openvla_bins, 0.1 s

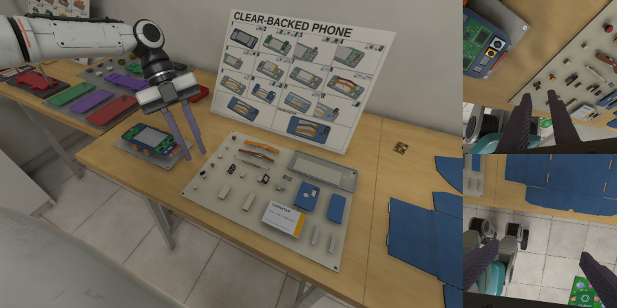R 367 88 35, 0 70 72, 88 34 -33, 128. L -86 -5 527, 36 90 23, 91 -40 13, 26. Base. Head 28 46. Camera 1286, 0 -70 -72

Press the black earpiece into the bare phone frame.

128 128 128 128 128 128 255 129 131 130 117 121 122 51 128 128 128 128 128
